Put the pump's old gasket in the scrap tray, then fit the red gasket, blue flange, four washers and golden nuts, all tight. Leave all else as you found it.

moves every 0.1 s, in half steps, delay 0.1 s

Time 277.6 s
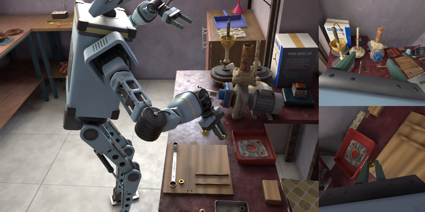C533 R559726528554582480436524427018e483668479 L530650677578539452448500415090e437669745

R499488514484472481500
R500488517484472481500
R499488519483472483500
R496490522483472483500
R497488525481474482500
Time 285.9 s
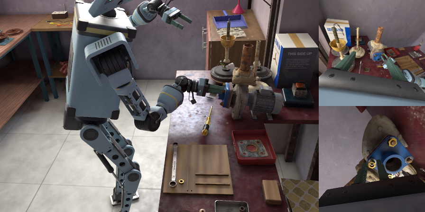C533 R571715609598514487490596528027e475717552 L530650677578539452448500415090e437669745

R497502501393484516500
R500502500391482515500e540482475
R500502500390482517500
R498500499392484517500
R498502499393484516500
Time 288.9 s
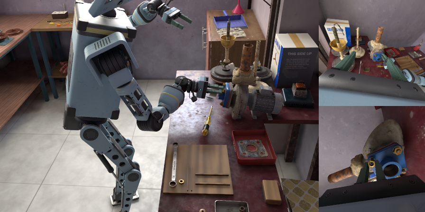C533 R571714610598513487492594534018e475718552 L530650677578539452448500415090e437669745

R498504493572514492500e480506513
R498506493540508497510
R498506493492500503508
R498506493450494508500
R500498500418488511500
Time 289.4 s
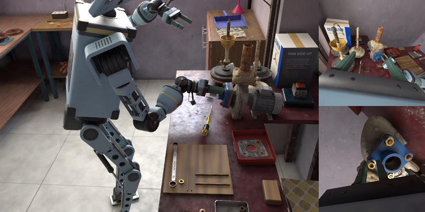C533 R571715608598514487494586550026e474718553 L530650677578539452448500415090e437669745

R501500503399486516500
R501500503392484517500
R500500500393482516500e540482475
R500500500391482515500
R500500500390482517500
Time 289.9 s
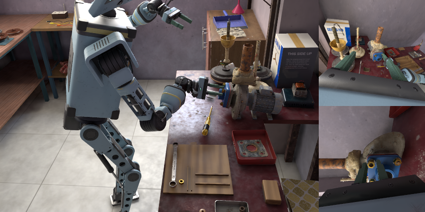C533 R571715609598514487481582446026e483714547 L530650677578539452448500415090e437669745

R500502500390482517500
R500500500391482515500
R501500498391484515500e542474482
R500500500392484517500
R500500500392484517500
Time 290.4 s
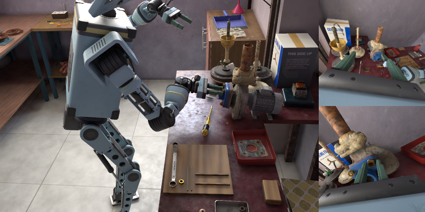C533 R571715608598515487486503401026e493708542 L530650677578539452448500415090e437669745

R500500500391482515500
R501500498395482514500
R501500498406486514500
R500498500442492509500
R499500502479496505500
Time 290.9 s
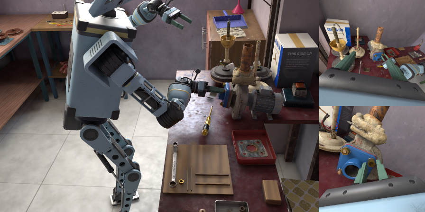C533 R571715608598515486502426433026e501701540 L530650677578539452448500415090e437669745

hold
R500500500500500500488
hold
hold
hold
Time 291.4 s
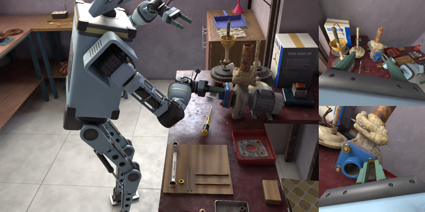C533 R571715608598515487502426433018e501701540 L530650677578539452448500415090e437669745

hold
R500500500500500500495
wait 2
R500500500520502497500
R500500500543506494500e491508501
R500500500573512490500
R502500501596516486500
R502500501607518484500
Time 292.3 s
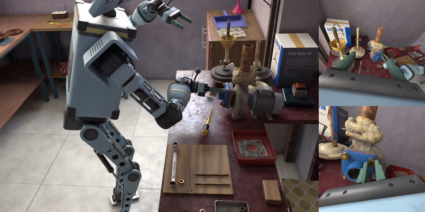C533 R571715608598515487493468406018e497705541 L530650677578539452448500415090e437669745

R500500500608518483500
R501500498610518483500
R501500498609518485500
R501500496609518485500e467520517
R501500496609518485500
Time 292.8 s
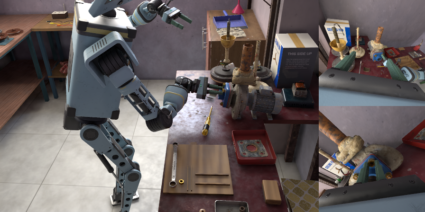C533 R571715609598514488481565426018e486712545 L530650677578539452448500415090e437669745

R500500496609520485500
R500500494609520485500
R500502494609520485500
R500502494607518486500e468514520
R499502491604518487500
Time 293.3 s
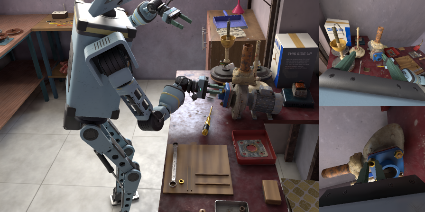C533 R571714610598514488490595529018e477717551 L530650677578539452448500415090e437669745

R499504491597518489500
R499504491568514492500
R498506493533508498510
R498506493494502504509
R498506493460496508500
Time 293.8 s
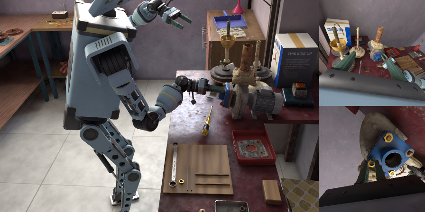C533 R571715608598515486497578562028e472719555 L530650677578539452448500415090e437669745

R499500502427488510500e527490481
R501500503402484513500
R502500501393484516500
R500502500390484517500
R500500500390482517500e540482475
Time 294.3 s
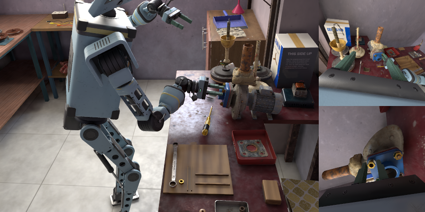C533 R571715608598514486483597481027e480716549 L530650677578539452448500415090e437669745

R500500500390482517500
R500500500391484515500
R500500500391484515500
R500500500392482517500e540474481
R500500500392482517500
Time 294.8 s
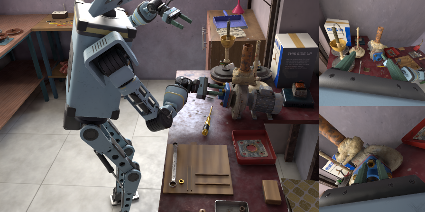C533 R571715608598515487483530406027e490710544 L530650677578539452448500415090e437669745

R501500498391482515500
R500502500391482515500
R500500500395484516500
R500500500403486516500
R501500498432490509500
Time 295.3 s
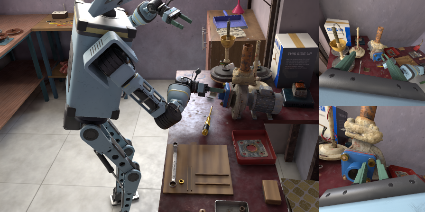C533 R571715608598515487500432427027e500702541 L530650677578539452448500415090e437669745

R500500500464494505487
R500500500504500500500e504496500
R500500500538506496500
R500500500573512490500
R500500500598516487500
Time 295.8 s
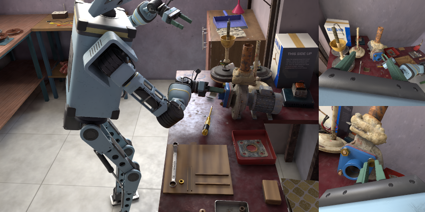C533 R571715608598515487497448415018e499703541 L530650677578539452448500415090e437669745

R500500500607516484495
R500500500610518483500
R500500500610518483500
R501498498610518483500
R499498497609518485500e466522516
